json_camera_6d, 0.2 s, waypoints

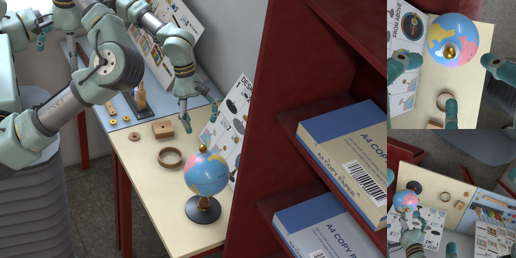R -309 -191 1475, -7 71 70, -27 -69 67, 142, tips 0 -82 147, 71 41 147, -71 41 147. L 8 -22 1722, 20 90 40, -44 45 -78, 80, tips 0 48 146, 41 -24 147, -41 -24 147. Base. Camera 1533, 7 -71 -70
{"right": {"position": [-0.309, -0.191, 1.475], "rotation": [-0.959, 0.147, -0.241, -0.274, -0.690, 0.670], "gripper": 0.142, "thumb": [0.000, -0.082, 0.147], "index": [0.071, 0.041, 0.147], "middle": [-0.071, 0.041, 0.147]}, "left": {"position": [0.008, -0.022, 1.722], "rotation": [0.877, 0.014, -0.481, -0.436, 0.446, -0.782], "gripper": 0.080, "thumb": [0.000, 0.048, 0.146], "index": [0.041, -0.024, 0.147], "middle": [-0.041, -0.024, 0.147]}, "base": [0.000, 0.000, 0.000]}

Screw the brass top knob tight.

{"right": {"position": [-0.309, -0.191, 1.475], "rotation": [-0.959, 0.147, -0.241, -0.274, -0.690, 0.670], "gripper": 0.142, "thumb": [0.000, -0.082, 0.147], "index": [0.071, 0.041, 0.147], "middle": [-0.071, 0.041, 0.147]}, "left": {"position": [0.005, -0.032, 1.718], "rotation": [0.878, 0.017, -0.479, -0.435, 0.445, -0.783], "gripper": 0.080, "thumb": [0.000, 0.048, 0.146], "index": [0.042, -0.024, 0.147], "middle": [-0.042, -0.024, 0.147]}, "base": [0.000, 0.000, 0.000]}
